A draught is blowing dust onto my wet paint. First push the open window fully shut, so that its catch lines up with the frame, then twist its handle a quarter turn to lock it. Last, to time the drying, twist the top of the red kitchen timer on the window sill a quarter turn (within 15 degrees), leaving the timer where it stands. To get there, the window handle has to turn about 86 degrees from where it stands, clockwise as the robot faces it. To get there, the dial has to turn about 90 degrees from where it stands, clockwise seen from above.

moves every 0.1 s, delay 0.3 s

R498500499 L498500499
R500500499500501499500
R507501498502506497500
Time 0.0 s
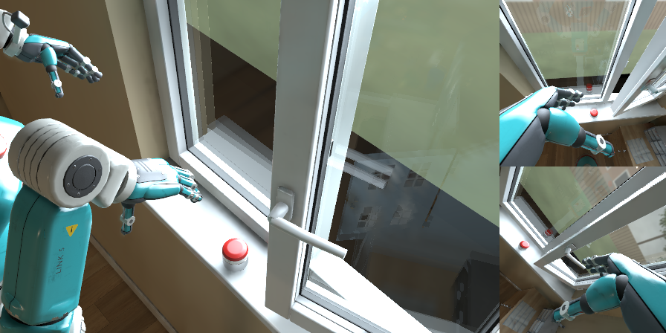C549 R475615331500600500572500569063t510492581i514569582m503570583r492570580l481569568e448624295 L437622393555567450454474415063t510508581i514431582m503430583r492430580l481431568e378633414

R519502495504513494500
R534505489507520490500e502507490
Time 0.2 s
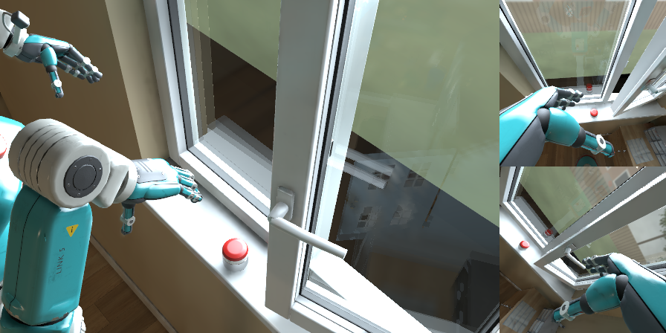C549 R475615331500600500572500569063t510492581i514569582m503570583r492570580l481569568e448624295 L437622393555567450455474415063t510508581i514431582m503430583r492430580l481431568e378633414

R547508483508525485500e501510485
R556511477508527480500e503513481
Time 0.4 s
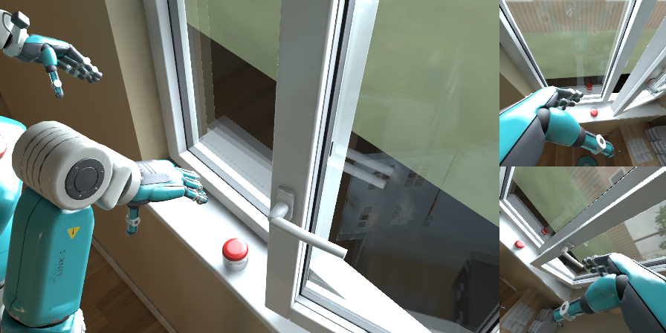C549 R479615330504600502578495562063t510492581i514569582m503570583r492570580l481569568e448625294 L436622393555567450455474415063t510508581i514431582m503430583r492430580l481431568e378633414

R561515474507525476500e504517480
R560520476506519473500e505520479
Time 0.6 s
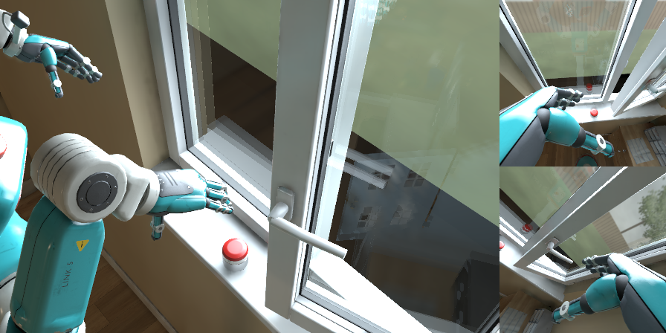C549 R489617327515599507587484547063t510492581i514569582m503570583r492570580l481569568e449627291 L436623393555567450455474415063t510508581i514431582m503430583r492430580l481431568e378633414

R554525484503510472500e507523480
R543530497501499473500e508525481
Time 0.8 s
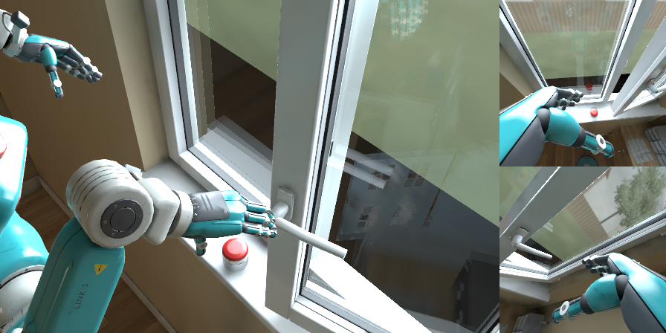C549 R503620322532594507590467529063t510492581i514569582m503570583r492570580l481569568e449630287 L437622393555567450455474415063t510508581i514431582m503430583r492430580l481431568e378633414

R529535514500489476500e508525484
R514539529501480481500e509525487
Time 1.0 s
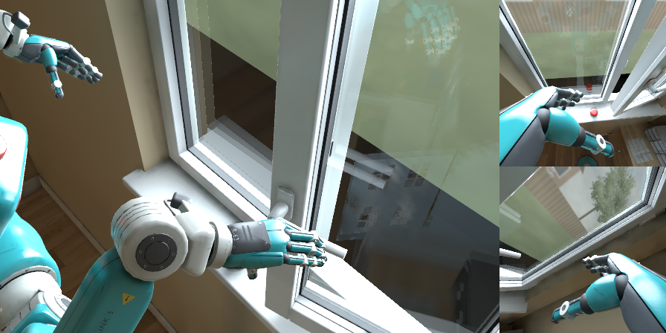C549 R518626318555583506581445520063t510492581i514569582m503570583r492570580l481569568e451635282 L437622393555567450454474415063t510508581i514431582m503430583r492430580l481431568e378633414

R499540539501473485500e509523490
R486537542501471490500e508520493
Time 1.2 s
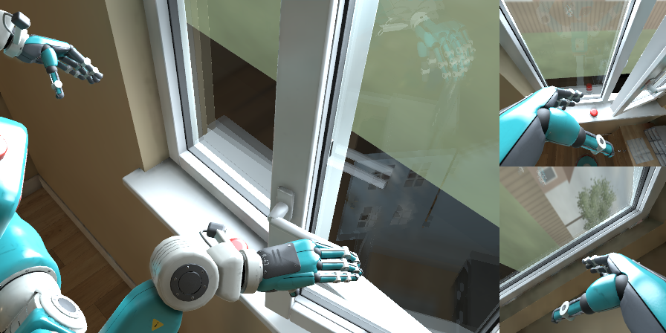C549 R523632320565576510572435525063t510492581i514569582m503570583r492570580l481569568e452641279 L437622393555567450455474415063t510508581i514431582m503430583r492430580l481431568e378633414

R479532538501473494500e507516496
R479524530501479497500e506512498 L497499500
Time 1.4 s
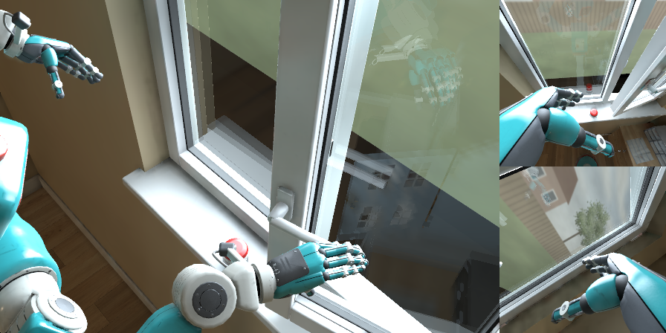C549 R524641329570568524558428537063t510492581i514569582m503570583r492570580l481569568e454645276 L437622393555567450455474415063t510508581i514431582m503430583r492430580l481431568e378633414

R484515518501486499500e505508499
R491506507e503503500
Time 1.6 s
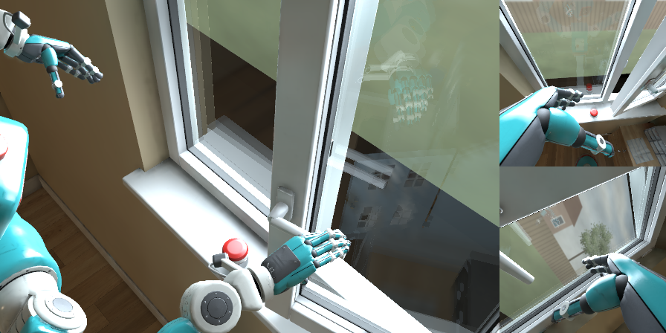C549 R520648338566564538546425547063t510492581i514569582m503570583r492570580l481569568e455649275 L437623393555567450455474415063t510508581i514431582m503430583r492430580l481431568e378633414

R496501502500498500500e502500501
Re501499501
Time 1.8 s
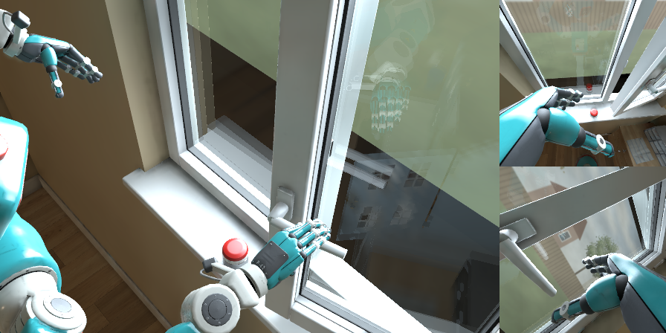C549 R517651342562563546540424551063t510492581i514569582m503570583r492570580l481569568e456651275 L437622393555567450455474415063t510508581i514431582m503430583r492430580l481431568e378633414

hold
hold
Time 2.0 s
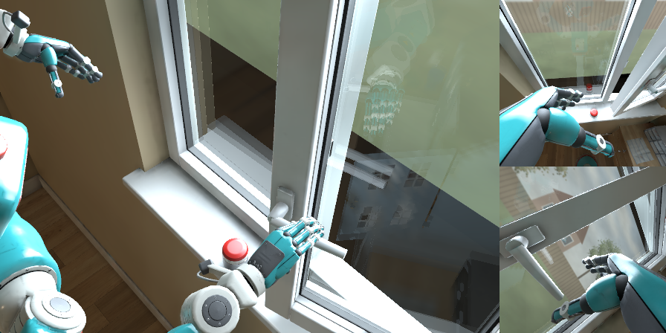C549 R517652343561564547539424552063t510492581i514569582m503570583r492570580l481569568e456651275 L437622393555567450455474415063t510508581i514431582m503430583r492430580l481431568e378633414

hold
hold
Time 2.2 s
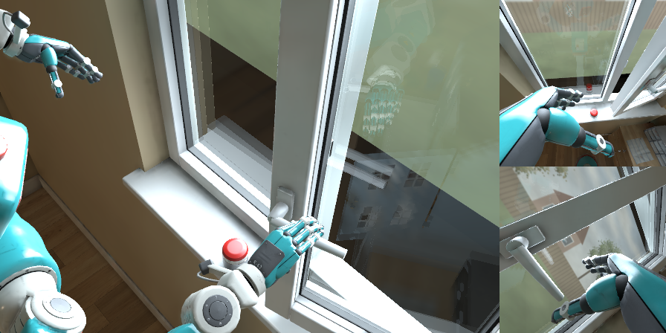C549 R517652343561564547539424552063t510492581i514569582m503570583r492570580l481569568e456651275 L437622393555567450455474415063t510508581i514431582m503430583r492430580l481431568e378633414

R496499499
R495499499
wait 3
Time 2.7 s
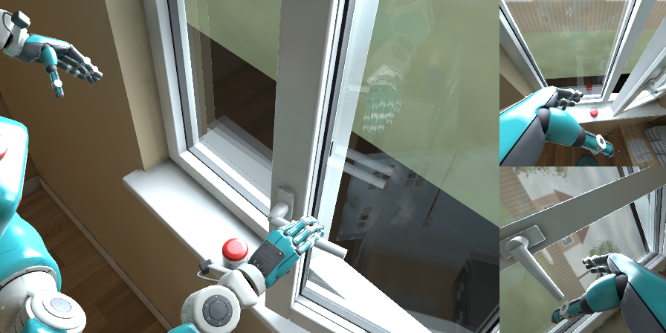C549 R516652343561564547539424552063t510492581i514569582m503570583r492570580l481569568e456651275 L437622393555567450455474415063t510508581i514431582m503430583r492430580l481431568e378633414

R503504504t500505501i500495501m500495500r500495500l500496502
R509510508
